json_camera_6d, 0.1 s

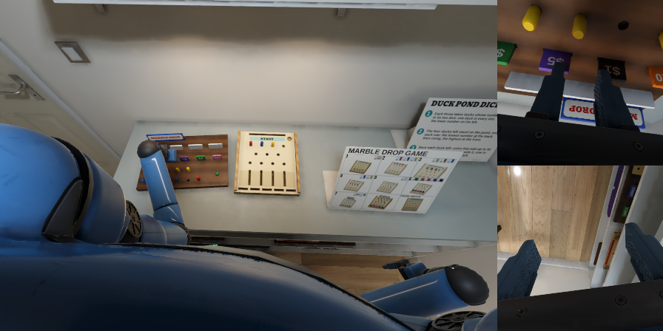R 479 377 647, 0 50 87, -31 -83 47, 94. L -344 -28 925, -1 10 99, -100 3 -1, 34. Base. Camera 876, 0 -50 -87
{"right": {"position": [0.479, 0.377, 0.647], "rotation": [-0.952, 0.264, -0.154, -0.305, -0.826, 0.474], "gripper": 0.094}, "left": {"position": [-0.344, -0.028, 0.925], "rotation": [0.027, 0.994, -0.103, -1.000, 0.026, -0.013], "gripper": 0.034}, "base": [0.000, 0.000, 0.000]}

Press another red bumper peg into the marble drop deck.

{"right": {"position": [0.479, 0.376, 0.647], "rotation": [-0.952, 0.264, -0.154, -0.305, -0.826, 0.474], "gripper": 0.094}, "left": {"position": [-0.395, -0.016, 0.922], "rotation": [0.031, 0.994, -0.106, -0.999, 0.029, -0.020], "gripper": 0.034}, "base": [0.000, 0.000, 0.000]}
